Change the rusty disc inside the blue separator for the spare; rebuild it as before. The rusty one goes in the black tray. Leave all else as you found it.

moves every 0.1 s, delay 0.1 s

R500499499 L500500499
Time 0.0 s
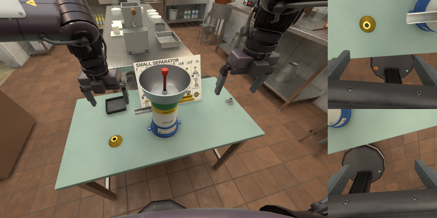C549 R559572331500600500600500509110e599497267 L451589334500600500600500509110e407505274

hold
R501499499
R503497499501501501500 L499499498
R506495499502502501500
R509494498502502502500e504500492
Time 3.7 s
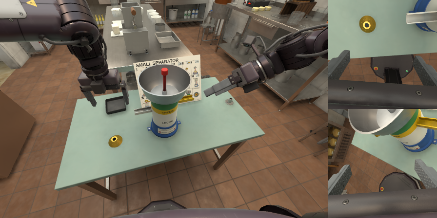C549 R537575331428569505555552566110e627549266 L451589334500600500600500509110e407505274

R485506496505491492500e490486519
R487506496505492492500e491485516
R490506496505492491500e491484515
R493505497505493491500e490485514
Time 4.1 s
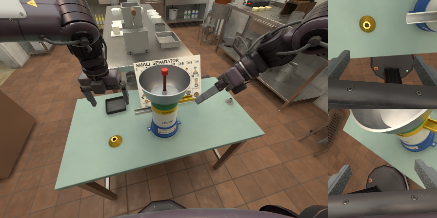C549 R532578330436577501551541575110e624545272 L451590334500600500600500509110e407505274

R495504498504494492500e491486512
R497504499504494493500e493487509
R499503499503495493500e494486507
R500502499503497494500
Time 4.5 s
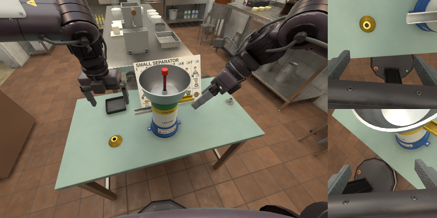C549 R531580329447585501548529583110e620537276 L451589334500600500600500509110e407505274

R500502499503497495500e494490505
R500502499502497496500
R500500499502498497500
R500500499501499498500
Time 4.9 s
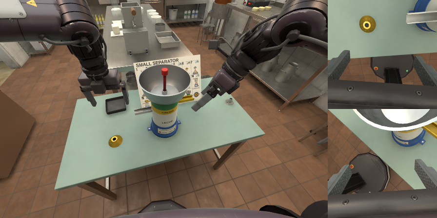C549 R531581330452588502546523586110e618534278 L451590334500600500600500509110e407505274

hold
R500500499500500499500
hold
R499499498
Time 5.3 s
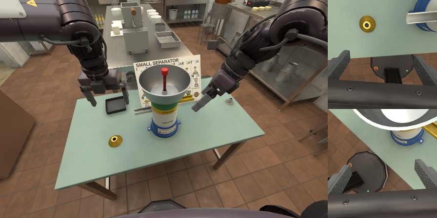C549 R531581330453588502546523586110e618533278 L451590334500600500600500509110e407505274

hold
L500502498500500500460
L501507495500502499460
L503515491501507495460
L506523487503516489500
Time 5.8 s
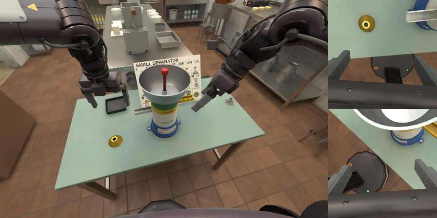C549 R531581329453588502546523586110e618533278 L452593332503600500600497504108e404508273

L508527485505525483460e461533491
L509528485507530480460
L510527485510532479469
L511526485514532478500e465542478
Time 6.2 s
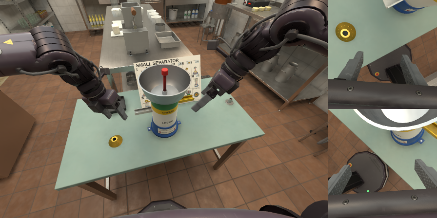C549 R531581329453588502546523586110e618533278 L457606326532595503588472461050e388522267

L511525485516531478500e468544476
Re499497500 L510525485519530479500e474544476
L510525485522528480500e480539476
L509524485524526480500e486537477
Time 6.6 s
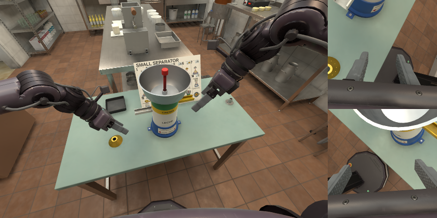C549 R531581330453588502546523586110e618533278 L461616321559581506555466424048e377537258

L509523485525524480500
L508521487525520482500
L506518489523516485500e497520492
L504512492517511489500e499514497
